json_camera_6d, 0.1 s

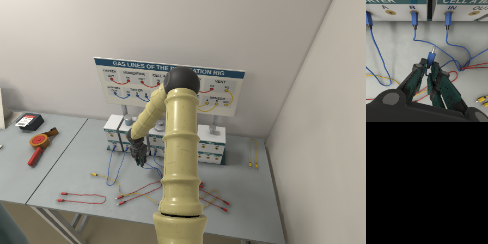R -243 232 1178, -1 71 70, 91 30 -29, 13. Camera 1945, 3 -73 -68
{"arm": {"position": [-0.243, 0.232, 1.178], "rotation": [0.414, -0.636, 0.651, 0.910, 0.300, -0.286], "gripper": 0.013}}

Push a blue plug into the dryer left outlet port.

{"arm": {"position": [-0.289, 0.223, 1.199], "rotation": [0.259, -0.681, 0.685, 0.966, 0.201, -0.165], "gripper": 0.000}}
